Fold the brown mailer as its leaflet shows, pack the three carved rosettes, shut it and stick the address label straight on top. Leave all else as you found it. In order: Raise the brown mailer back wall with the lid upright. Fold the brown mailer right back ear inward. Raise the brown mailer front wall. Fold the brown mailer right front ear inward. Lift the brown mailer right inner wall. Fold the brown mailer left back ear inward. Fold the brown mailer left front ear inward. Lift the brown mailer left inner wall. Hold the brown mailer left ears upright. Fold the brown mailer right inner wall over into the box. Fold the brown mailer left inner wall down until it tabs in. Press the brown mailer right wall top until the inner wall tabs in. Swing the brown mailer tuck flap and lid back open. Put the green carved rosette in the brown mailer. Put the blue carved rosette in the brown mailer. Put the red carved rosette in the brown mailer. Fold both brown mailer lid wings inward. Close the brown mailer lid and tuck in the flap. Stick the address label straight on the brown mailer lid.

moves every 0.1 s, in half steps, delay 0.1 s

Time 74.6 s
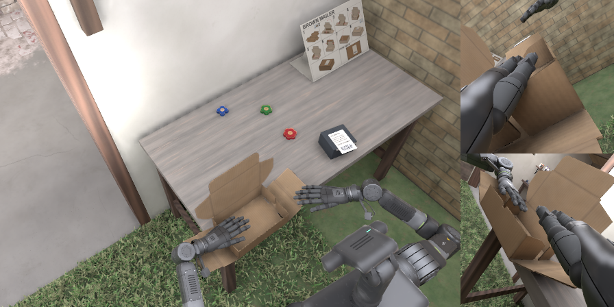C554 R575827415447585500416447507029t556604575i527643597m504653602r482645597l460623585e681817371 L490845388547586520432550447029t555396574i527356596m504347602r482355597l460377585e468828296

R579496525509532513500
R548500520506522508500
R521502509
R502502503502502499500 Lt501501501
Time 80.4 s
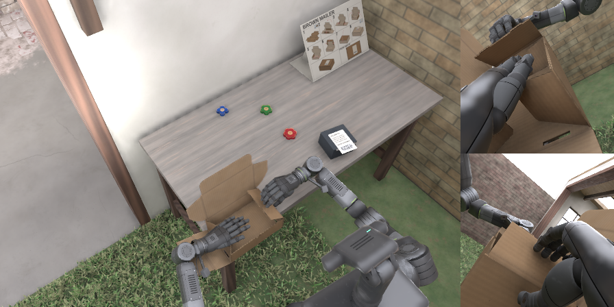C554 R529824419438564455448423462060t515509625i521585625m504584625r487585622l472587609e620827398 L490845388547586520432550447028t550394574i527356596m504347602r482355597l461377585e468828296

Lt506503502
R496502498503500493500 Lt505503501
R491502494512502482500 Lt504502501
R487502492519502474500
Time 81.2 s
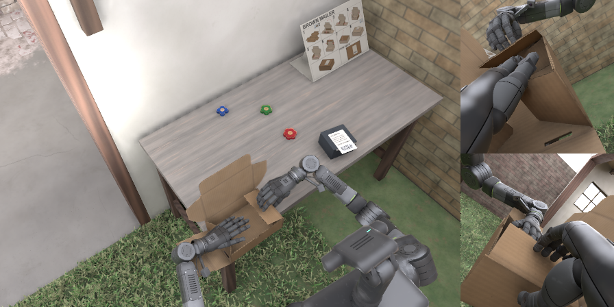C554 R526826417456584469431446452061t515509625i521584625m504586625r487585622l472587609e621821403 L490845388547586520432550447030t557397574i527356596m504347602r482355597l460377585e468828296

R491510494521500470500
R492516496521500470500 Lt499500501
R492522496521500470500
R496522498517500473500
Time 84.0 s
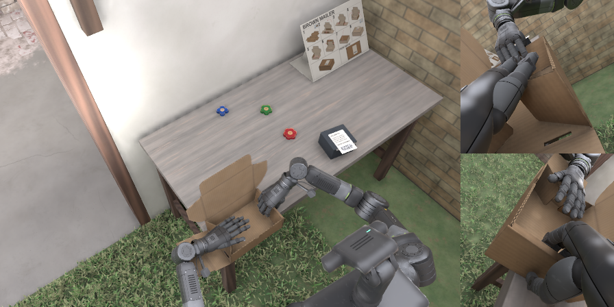C554 R529840419489599492419486443014t516536622i521565625m504566625r488567621l472565609e619814408 L490845388547586520432550447030t556396574i527356596m504347602r482355597l460377585e468828296

Rt501508498i499492498m500496499r500498500l501497500
Rt501510497i499492498m500496499r500499500 Lt500501501l501500501
Rt501511497i500492498
Rt501512496i500491498m500496499r500499500l500498499 Lt499500501l501500500
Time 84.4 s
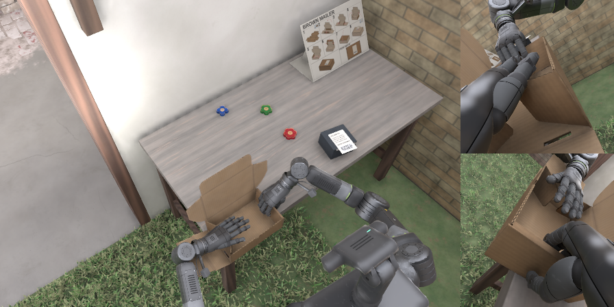C554 R529840419487599491419485443010t516538622i521562625m504563624r488565621l473564610e620814408 L490845388547586520432550447030t556396575i527356596m504347602r482355597l460377585e468828296

Rt501513495i500490497m500496499r500499500 Ll500502503
Rt501515495i500490497m500495499 Ll500503503
Rt502516494i500491497r500498500l500499500 Lt499501501l499499498
Rt502517493i499491497m500496499 Lt500501501l499497497
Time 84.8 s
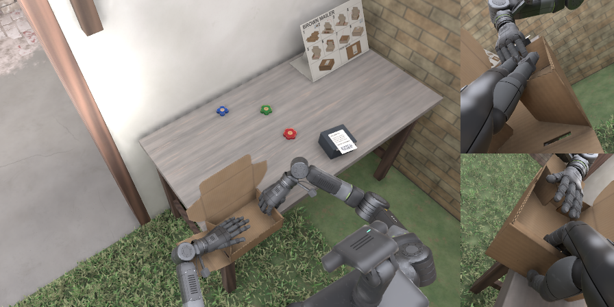C554 R530840419488599491419485443005t516540622i521559624m504560624r488564621l472562609e620814408 L490845388547586520432550447030t556396574i527356596m504347602r482355597l461379588e468828296

Rt502518492i499490497m500495498r500498500 L502514499t499501501l499497496
Rt502519492i499489496r500498500 L503510498t499500501
R498498501t502520491i500488496m500494498l501498500 L502508499t501501501l500499498
R499498506t503521491i500487496r500498499 L500508503l500499500
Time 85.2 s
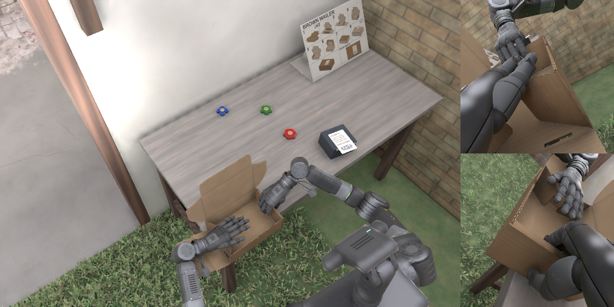C554 R529840419487599491419485443004t516540622i521559625m504560624r488562621l472563609e620814408 L490845388547586519431550447029t555396574i527356596m504347602r482355597l460376584e468828296

R500498514t503522489i499486495m500493497r500497499 L494506509t499500501
R502500523t503524489i499485495m500492497 L492506516
R502500533t503525488i499484494 L488508521
R502500540 L486508525t501501501l500499499
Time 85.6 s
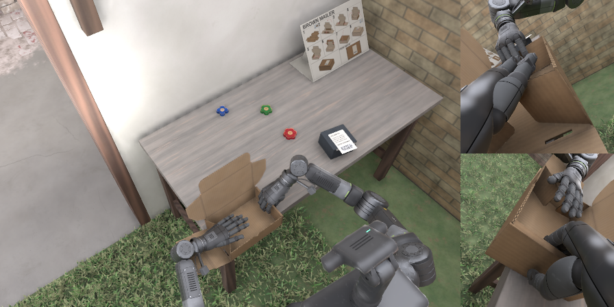C554 R529839423487599491419484443004t516541622i522559625m504560625r487561621l473563609e618813409 L488845391547586520432550447029t553395575i527356596m504347602r482355597l460376584e468827299

R502500540t503527487i498482493m501490496l500497499 L483506524
R504500537t503527486i498481492m501489496 L483506522t504502501
R505500531t503528485i498480492r501496499 L486508518l500501501
R503500525t504529484i499480491m501488495 L490508514t505502500
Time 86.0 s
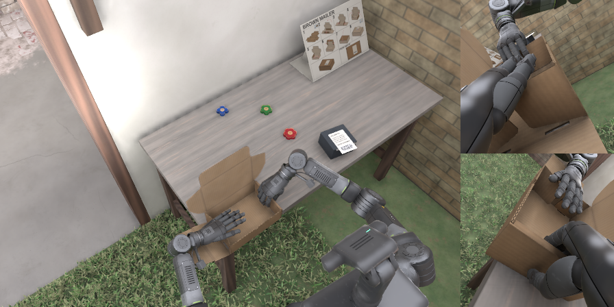C554 R529839430487599491419484443003t515541622i520559625m504560625r488561621l472563609e615810410 L485845396547586520431550447029t553396575i527356596m504347602r482355597l460375583e468826305

R502504516t504530483i500479491 Lt504502500
R500512507t505531482r500496499 L498510501t504502500l500501501
R501516502t504532482 L500492493499498498500l500502501e492498489
Rt503534480 L499460481499494498500t504502500l500502502e484494470
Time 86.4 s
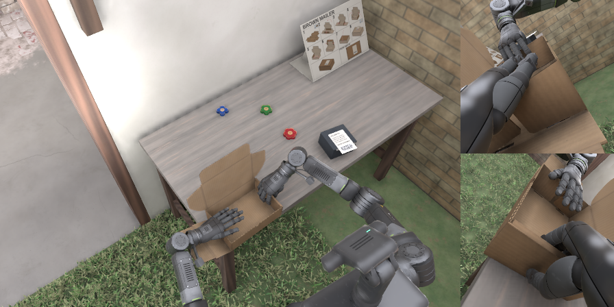C554 R529840432487599491419484443003t517541622i527558625m505559625r488561621l473562609e614810411 L484844397547586520432549446030t555397575i527356596m504347602r482355597l460377585e468825306

R504516499i493479490m500488494r500496499 L495442459502486499500t504502500l500501501e479496436
Rt503535479 L490442434506474501500t500499500
Rt504536478i496477489 L488464410506468501500t498498500l500499500
L487472403507466500500
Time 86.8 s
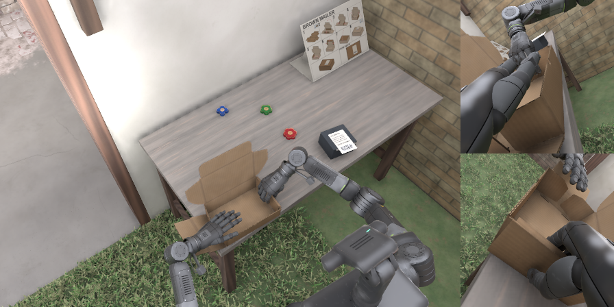C554 R529840433486599491419484443002t516542622i517560625m505559625r488559621l473560609e615810411 L482834385542586529440550438031t558397575i527356596m504347602r482355597l460377585e464825287

Ri503475489r500497499l500499500 L487476403507466500500
L487476406506466501500t498499500
L487478409504466502500t496499500
L486482412504464502500
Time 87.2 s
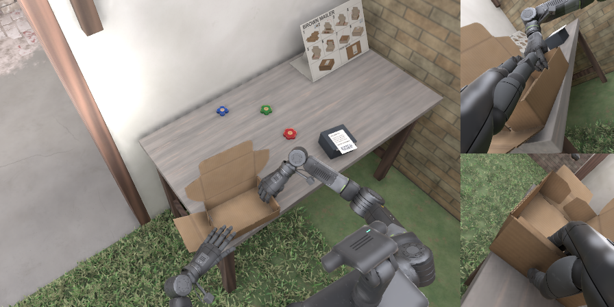C554 R529840433486599491419484443002t516542622i518560625m505559625r487558621l473559609e615810411 L479829367533585542456553428029t555396575i527356596m504347602r482355597l460377585e467821259

L484486423507464503500t501500500
L482490437507464503500
L477494447506464501500
L474498457504466502500
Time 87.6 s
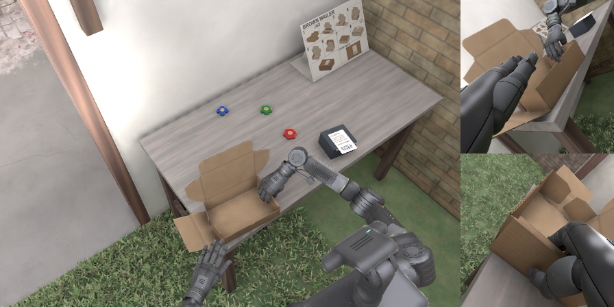C554 R529840433486599491419484443002t516542622i518560625m505559625r487558621l473559609e615810411 L476827355521583552472556422030t556396575i527356596m504347602r482355597l460377585e476819243

Rt504534479i501474488m500487494 L473498463504466502500
L474498467506464501500
L479500473506470501500
hold
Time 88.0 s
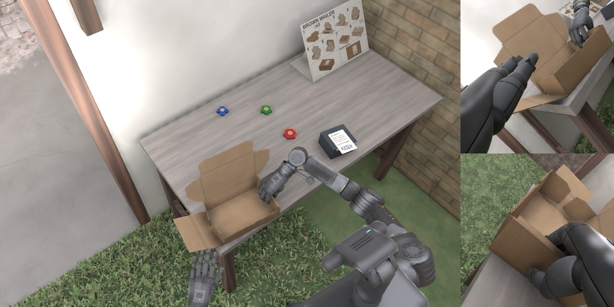C554 R529840433486599491419484444002t517542622i523560626m504559625r487558621l473559609e615810411 L470826347506581559493559420030t556396575i527356596m504347602r482355597l460377585e493822232

hold
L501500502
hold
Li500500501l500498498
Lt510507504i499505506m500502503r500501501
